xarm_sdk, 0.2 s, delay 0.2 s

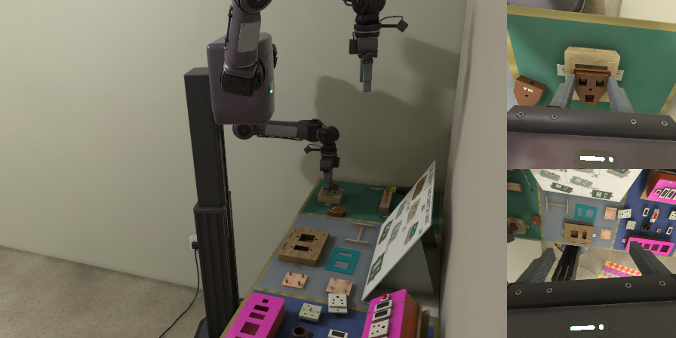R 425 -274 602, 0 0 -100, 0 -100 0, 110. L 329 226 75, 0 1 -100, 22 98 1, 46. Base. Camera 327 -1517 870, -16 91 -38, 99 15 -6
right.set_servo_cartesian([425.0, -273.8, 602.1, 180.0, 0.1, 0.1])
right.set_gripper_position(850)
left.set_servo_cartesian([329.3, 226.1, 74.7, 179.7, -0.2, 167.2])
left.set_gripper_position(359)
base.move(0.0, 0.0, 0.0)

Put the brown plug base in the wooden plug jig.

right.set_servo_cartesian([424.8, -274.1, 602.2, 180.1, 0.1, 0.1])
left.set_servo_cartesian([329.9, 224.9, 65.1, 179.9, -0.1, 167.1])
left.set_gripper_position(283)
